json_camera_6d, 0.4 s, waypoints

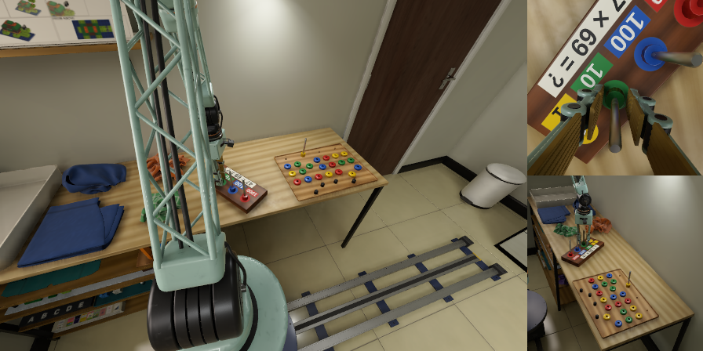R -209 13 939, 0 72 69, -12 69 -72, 35. Base. Head -108 44. Camera 727, 0 -72 -69
{"arm": {"position": [-0.209, 0.013, 0.939], "rotation": [0.993, 0.081, -0.085, -0.118, 0.688, -0.716], "gripper": 0.035}, "base": [0.000, 0.000, 0.000], "head": [-1.883, 0.767]}

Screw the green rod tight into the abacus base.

{"arm": {"position": [-0.209, 0.013, 0.939], "rotation": [0.843, -0.373, 0.387, 0.538, 0.584, -0.608], "gripper": 0.035}, "base": [0.000, 0.000, 0.000], "head": [-1.882, 0.767]}
